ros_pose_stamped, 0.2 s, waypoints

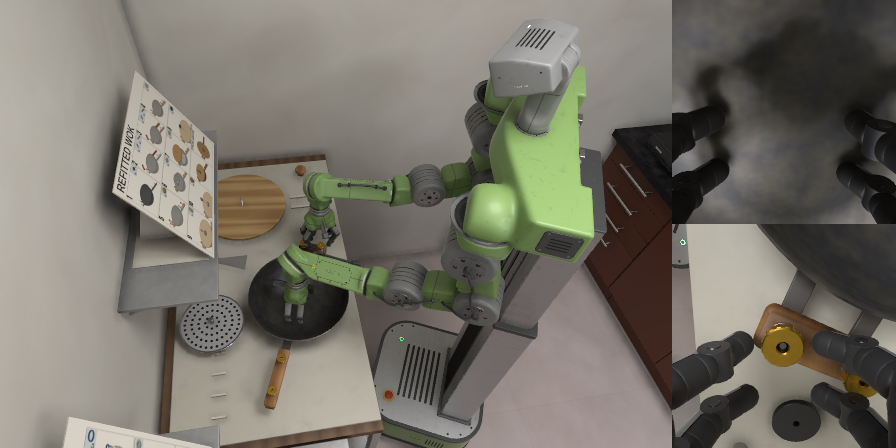R 488 -46 105, 0 0 -100, 85 53 0, 34, tips 19 -25 147, 18 25 146, -18 25 147, -18 -25 147. L 488 166 30, 0 0 -100, 13 -99 0, 70, tips 18 43 147, 18 -43 147, -18 -43 146, -18 43 146. Base. Camera 200 825 1327, 16 -61 -78, -96 -29 2
right_pose: {position: {x: 0.4884, y: -0.0459, z: 0.1054}, orientation: {x: -0.485, y: -0.874, z: -0.002, w: 0.000}}
right_gripper: {position: 0.0337}
right_thumb: {thumb_x: 0.0187, thumb_y: -0.0251, thumb_z: 0.1470}
right_index: {index_x: 0.0184, index_y: 0.0246, index_z: 0.1464}
right_middle: {middle_x: -0.0184, middle_y: 0.0248, middle_z: 0.1467}
right_ring: {ring_x: -0.0184, ring_y: -0.0247, ring_z: 0.1465}
left_pose: {position: {x: 0.4882, y: 0.1661, z: 0.0305}, orientation: {x: -0.998, y: -0.065, z: -0.002, w: 0.000}}
left_gripper: {position: 0.0704}
left_thumb: {thumb_x: 0.0183, thumb_y: 0.0432, thumb_z: 0.1468}
left_index: {index_x: 0.0184, index_y: -0.0431, index_z: 0.1465}
left_middle: {middle_x: -0.0184, middle_y: -0.0431, middle_z: 0.1464}
left_ring: {ring_x: -0.0184, ring_y: 0.0427, ring_z: 0.1465}
base: {forward: 0.0000, left: 0.0000, turn_left: 0.000}

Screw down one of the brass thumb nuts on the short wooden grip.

right_pose: {position: {x: 0.4901, y: -0.0463, z: 0.1038}, orientation: {x: -0.486, y: -0.874, z: -0.002, w: 0.001}}
right_gripper: {position: 0.0110}
right_thumb: {thumb_x: 0.0187, thumb_y: -0.0126, thumb_z: 0.1470}
right_index: {index_x: 0.0184, index_y: 0.0128, index_z: 0.1464}
right_middle: {middle_x: -0.0184, middle_y: 0.0129, middle_z: 0.1467}
right_ring: {ring_x: -0.0184, ring_y: -0.0129, ring_z: 0.1465}
left_pose: {position: {x: 0.4859, y: 0.1666, z: 0.0179}, orientation: {x: -0.998, y: -0.065, z: -0.001, w: 0.001}}
left_gripper: {position: 0.0696}
left_thumb: {thumb_x: 0.0183, thumb_y: 0.0431, thumb_z: 0.1468}
left_index: {index_x: 0.0184, index_y: -0.0429, index_z: 0.1466}
left_middle: {middle_x: -0.0184, middle_y: -0.0428, middle_z: 0.1468}
left_ring: {ring_x: -0.0184, ring_y: 0.0437, ring_z: 0.1479}
base: {forward: 0.0000, left: -0.0001, turn_left: 0.000}
